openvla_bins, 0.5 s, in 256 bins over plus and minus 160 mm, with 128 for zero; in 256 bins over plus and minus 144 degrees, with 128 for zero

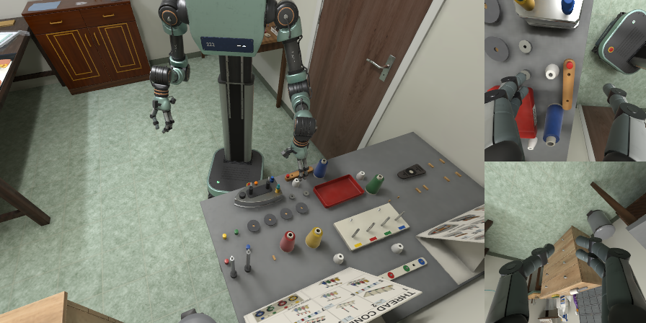R -372 -155 1128, -15 88 45, 88 33 -35, 32, tips 0 -25 145, 12 24 147, -12 24 147. L 233 21 1088, 1 65 76, -39 -70 60, 118, tips 0 69 146, 12 -67 147, -12 -67 147. Base. Camera 942, 0 -65 -76

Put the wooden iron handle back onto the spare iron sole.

128 128 128 128 128 128 65 128 128 128 128 128 128 128 128 128 156 130 157 128 128 128 240 128 128 128 128 128 128 128 128 128 128 128 128
